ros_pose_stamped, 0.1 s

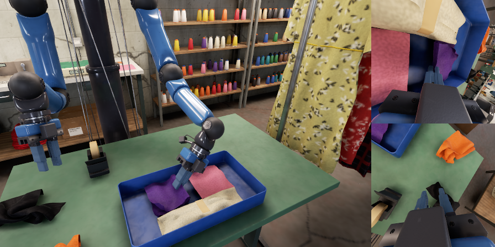R 542 -223 166, 37 0 -93, 66 -71 26, 30. L 648 123 32, 12 -64 -76, 0 -77 64, 3. Base. Camera 1115 -57 548, -79 36 -49, 42 91 -1
right_pose: {position: {x: 0.5420, y: -0.2229, z: 0.1663}, orientation: {x: 0.907, y: 0.377, z: 0.174, w: 0.071}}
right_gripper: {position: 0.0299}
left_pose: {position: {x: 0.6479, y: 0.1232, z: 0.0320}, orientation: {x: 0.938, y: 0.021, z: 0.057, w: 0.341}}
left_gripper: {position: 0.0030}
base: {forward: 0.0000, left: 0.0000, turn_left: 0.000}

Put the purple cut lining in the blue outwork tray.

right_pose: {position: {x: 0.5420, y: -0.2228, z: 0.1664}, orientation: {x: 0.907, y: 0.377, z: 0.174, w: 0.071}}
left_pose: {position: {x: 0.6484, y: 0.1233, z: 0.0328}, orientation: {x: 0.938, y: 0.021, z: 0.058, w: 0.342}}
left_gripper: {position: 0.0130}
base: {forward: -0.0001, left: 0.0001, turn_left: 0.000}
